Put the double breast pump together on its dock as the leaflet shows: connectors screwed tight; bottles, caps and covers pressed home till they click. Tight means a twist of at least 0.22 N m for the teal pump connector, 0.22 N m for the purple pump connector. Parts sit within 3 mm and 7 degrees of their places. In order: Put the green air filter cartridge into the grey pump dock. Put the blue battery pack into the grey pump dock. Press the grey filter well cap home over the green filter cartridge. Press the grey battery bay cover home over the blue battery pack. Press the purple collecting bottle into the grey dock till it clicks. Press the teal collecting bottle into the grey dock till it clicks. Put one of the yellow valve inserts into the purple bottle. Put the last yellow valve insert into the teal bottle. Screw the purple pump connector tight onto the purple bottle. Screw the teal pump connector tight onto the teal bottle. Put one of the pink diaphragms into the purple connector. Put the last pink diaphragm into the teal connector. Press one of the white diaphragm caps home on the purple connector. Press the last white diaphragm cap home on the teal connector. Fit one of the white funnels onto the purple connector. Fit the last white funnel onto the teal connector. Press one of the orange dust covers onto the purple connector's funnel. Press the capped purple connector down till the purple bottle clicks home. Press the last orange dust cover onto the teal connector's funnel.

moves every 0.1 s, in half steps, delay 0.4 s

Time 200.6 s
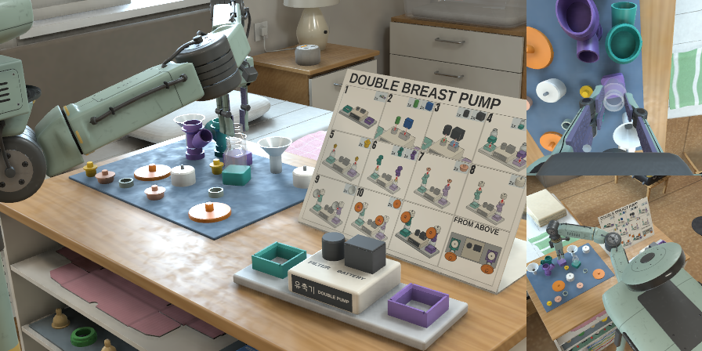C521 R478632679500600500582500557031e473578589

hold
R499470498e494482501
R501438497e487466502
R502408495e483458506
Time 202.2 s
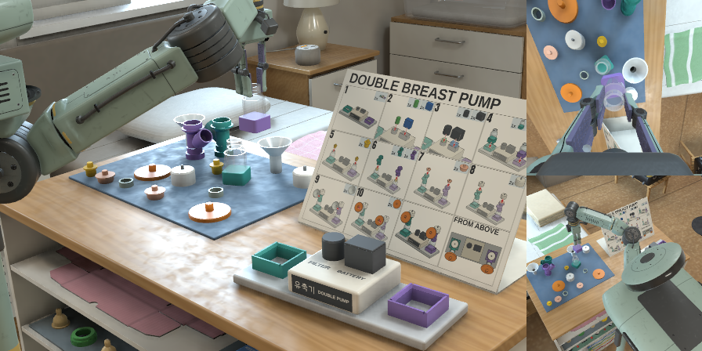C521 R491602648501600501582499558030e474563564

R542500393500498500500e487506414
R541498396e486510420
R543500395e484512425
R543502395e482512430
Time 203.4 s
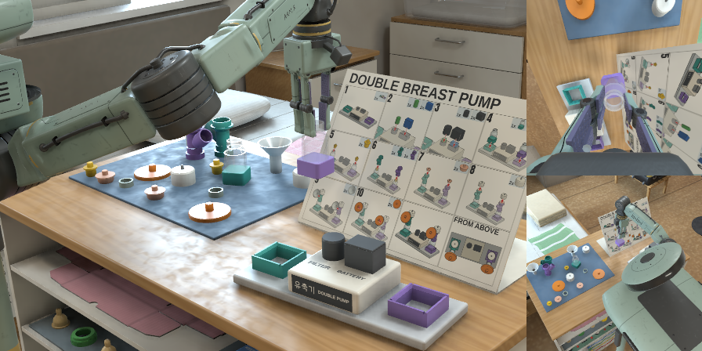C521 R518602581500600501580499560030e468569512

R543500395e485508474
R541500396499498498500e486506478
R542500398e490504485
R542502398e495504491
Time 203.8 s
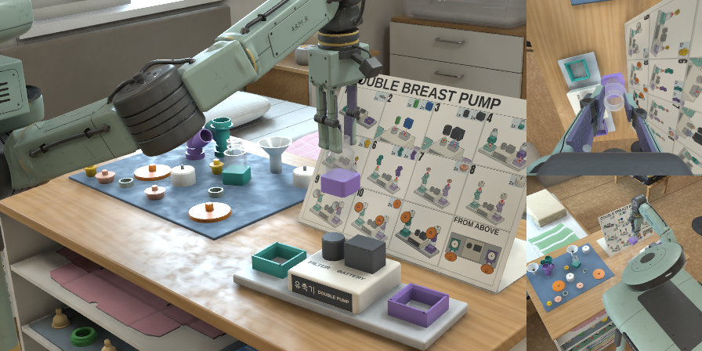C521 R527602558500600501580499560030e463571503

R543504395e497506495
R542512398e502506499
R540524403497498499500e505510502
R537544411
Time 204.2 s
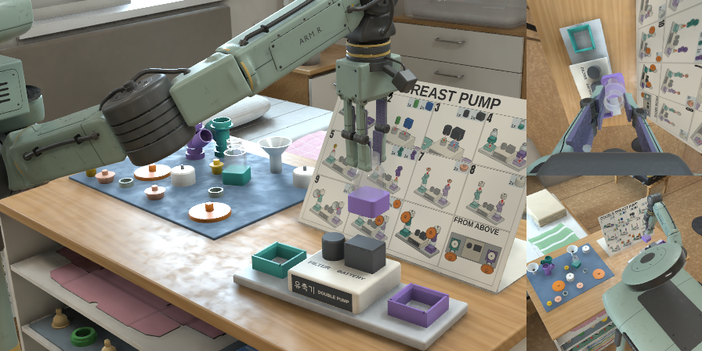C521 R536602536500600502579499561030e460573498

R530560428
R521562453
R512554476
R505532493
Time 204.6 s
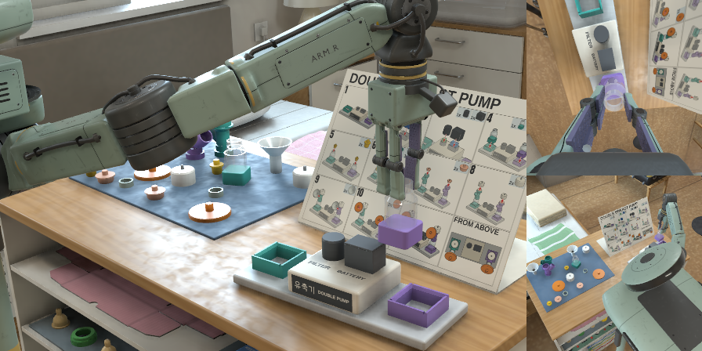C521 R545606514500600501578499562030e461575498

hold
hold
hold
hold
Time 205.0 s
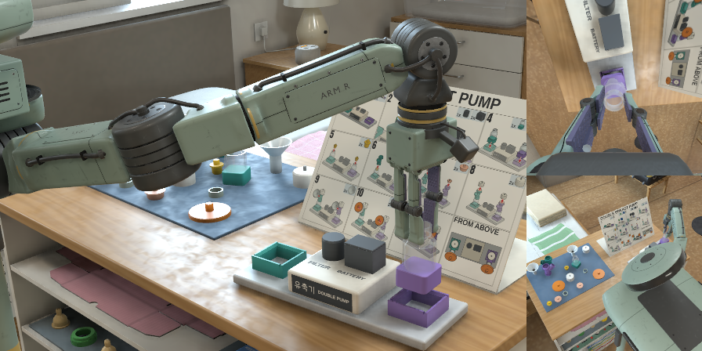C521 R548618506500600501578499562030e462581496

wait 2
R498512501500498500500
R498526501
R498532501502498499500e491512487
R498530501
R499530498
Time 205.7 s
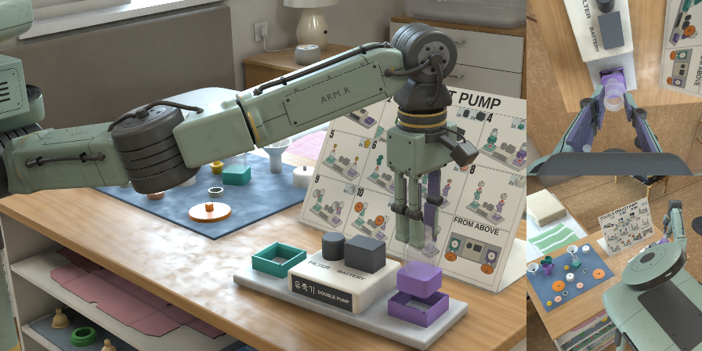C521 R548619506500600501578499562030e462582496

R500528500
R500518500
hold
hold
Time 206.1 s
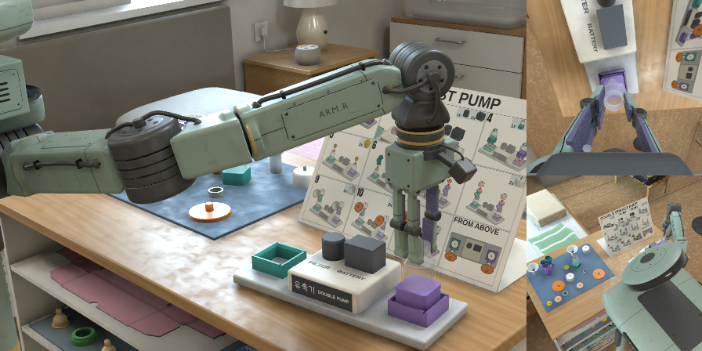C521 R548625506501600501578499563030e460585494

R500508500
R501516502
R500522500
R500526500
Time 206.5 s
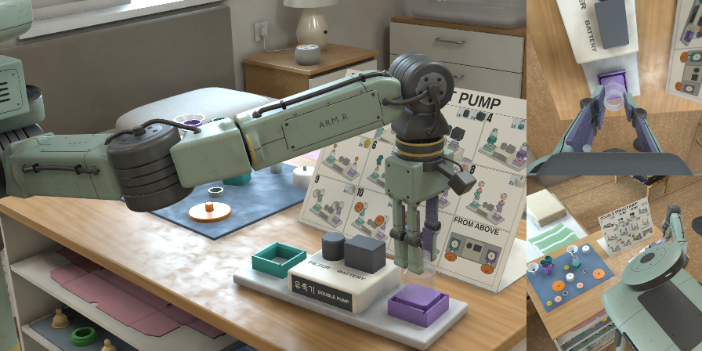C521 R548628506501600501578498563030e460587493

R500528500
R500524500
R500518500
R500510500
R500504500
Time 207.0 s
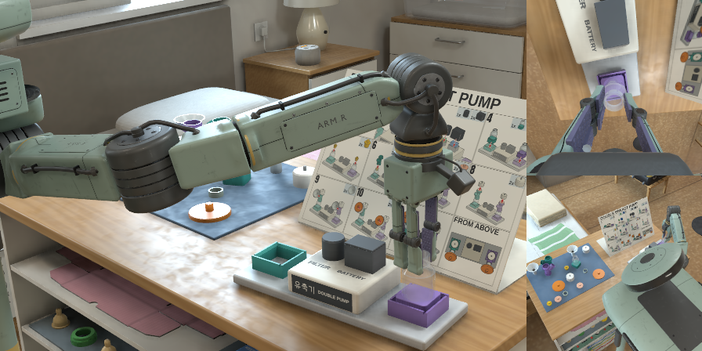C521 R548629506502600501578498563030e460587492

R500498500
R500496500
hold
hold
R500496500498500501516
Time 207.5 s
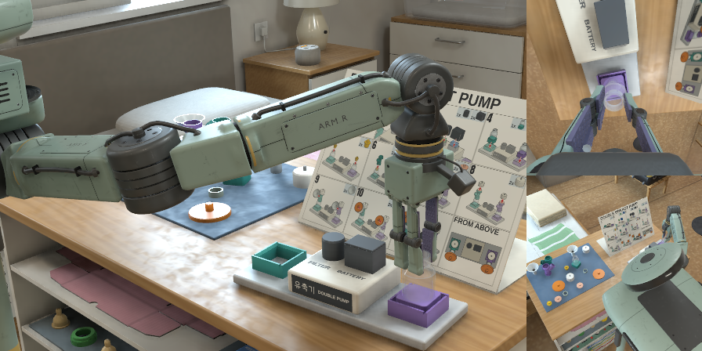C521 R548629506501600501578498563030e460587492

hold
hold
hold
hold
hold
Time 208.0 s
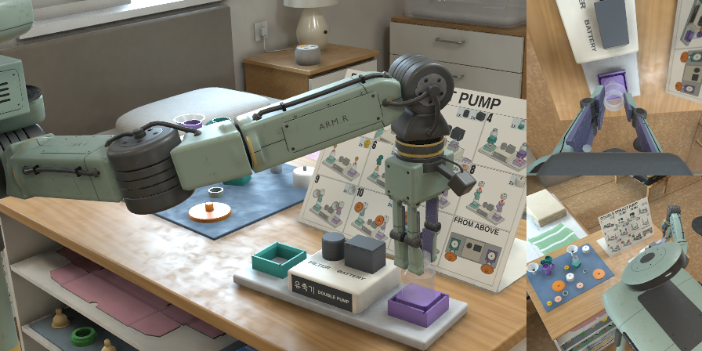C521 R548629506501600501578498563031e460587492

hold
hold
R496474506
R491448518e496468506
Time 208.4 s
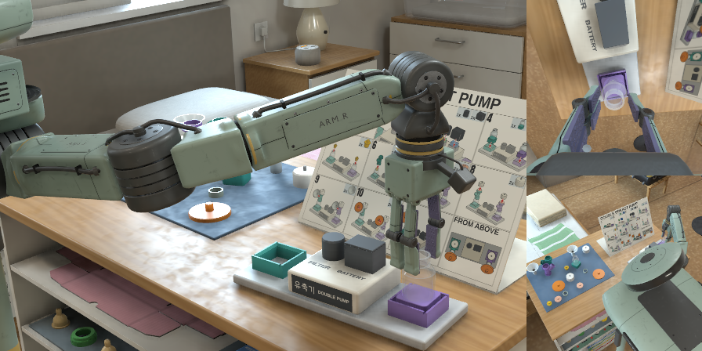C521 R548628506501600501578499563046e460587493

R476448550e491466500
R461468581e486482491
R453486601e487494489
R451492606e488480495
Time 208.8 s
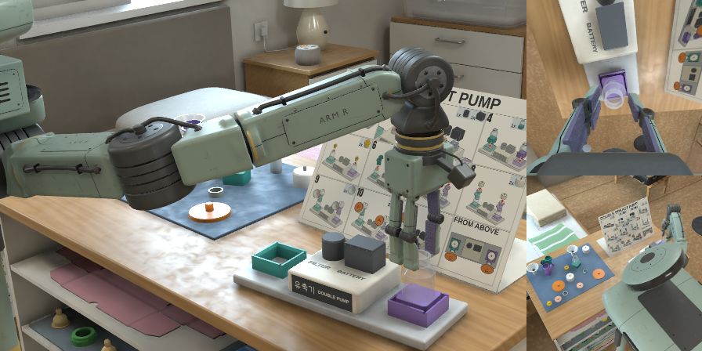C521 R548624507501600501578499563046e460586493

R450496604e488472499
R450498604e496478506
R450500604e505488511
R450500604e510490515
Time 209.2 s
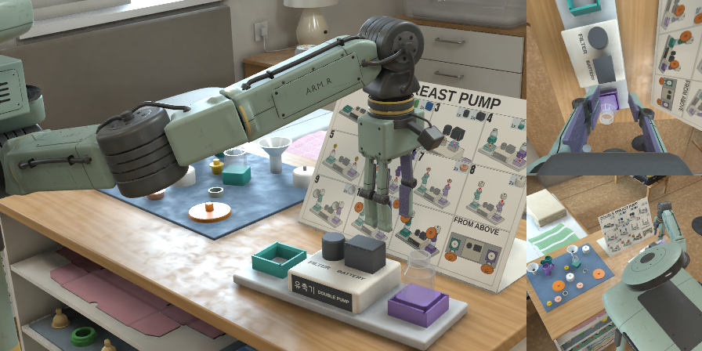C521 R539618524501600500578499563046e458581492

R449498607e515490521
R452498603501500502503e518488527
R452498603e524490533
R450498604e525490536
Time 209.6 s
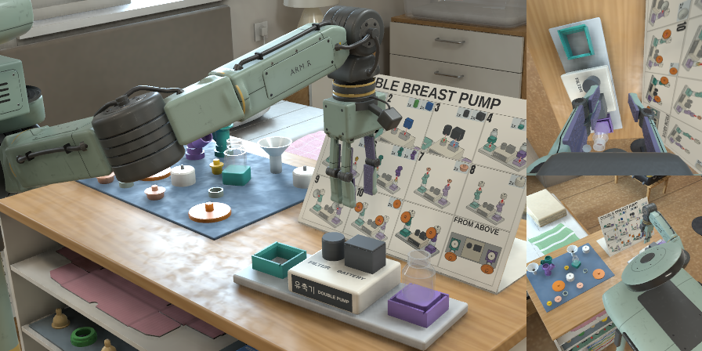C521 R529618546501600500578499563046e457577493

R452498603e526488541
R453498605e527486549
R450500604e529490552
R450498604e529490557
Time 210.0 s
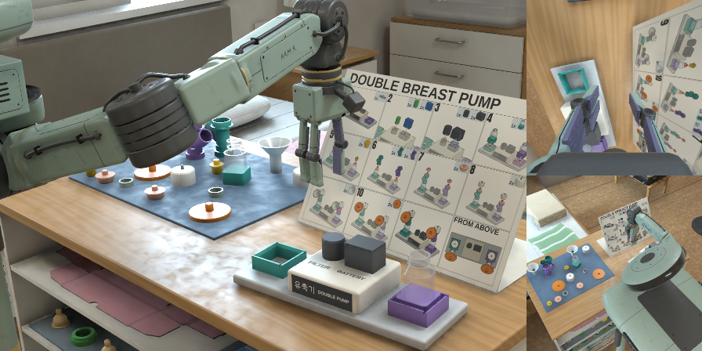C521 R518617568501600500578500563049e461574499

R453498601e528486562
R452498603e526484568
R451498602e523486571
R452498603e521488577
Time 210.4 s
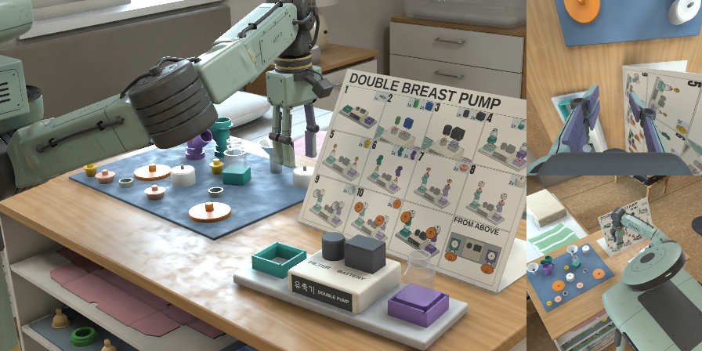C521 R508617590501600500578500563049e467571509

R450498604
R450498604501500502503e528516589
R452498603
R452500603
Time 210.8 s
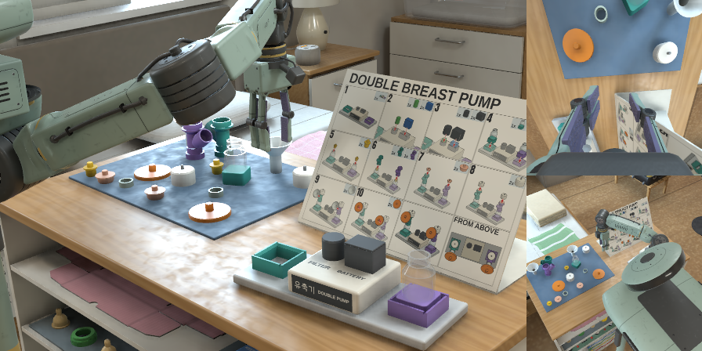C521 R497617612501600500578500563049e472568523

R453504601
R455508593e497498587
R467520571e497502564
R480526544e500508538
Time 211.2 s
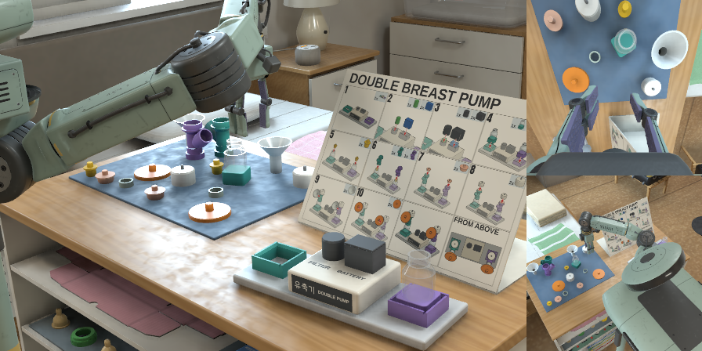C521 R487616634500600500578501563052e477569543

R489520522
R496508506
hold
hold
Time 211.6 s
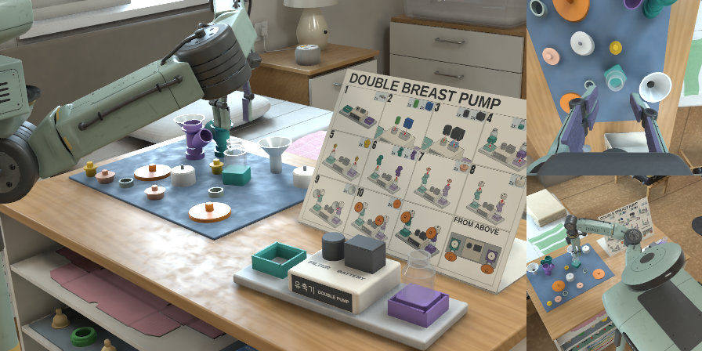C521 R479619651500600499578501563052e478569561

hold
hold
hold
R502516499
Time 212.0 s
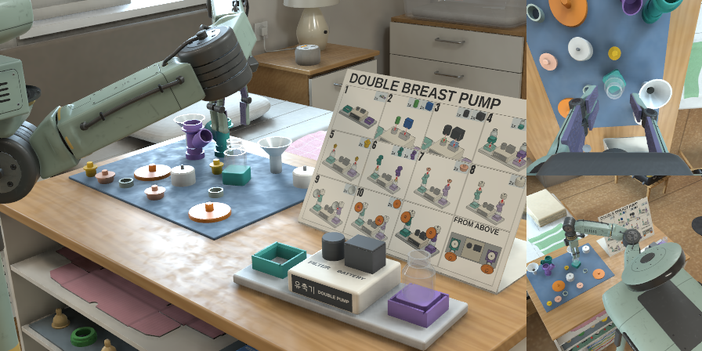C521 R478621653500600500578500563052e478571563

R502532499
R502538499
R500534500
R500530500
R500528500e502506499
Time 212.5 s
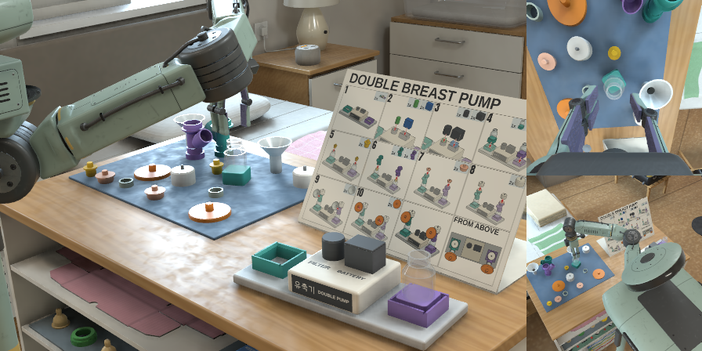C521 R478623653500600500578500563052e478571563

R500516500
hold
hold
R500500500500500500468
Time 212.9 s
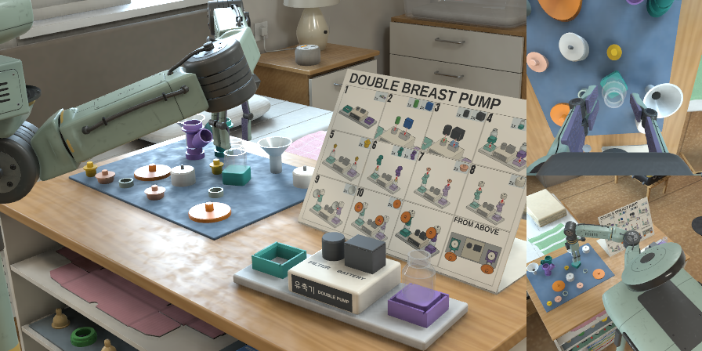C521 R478630653500600500578500563052e479575563

hold
hold
hold
hold
hold
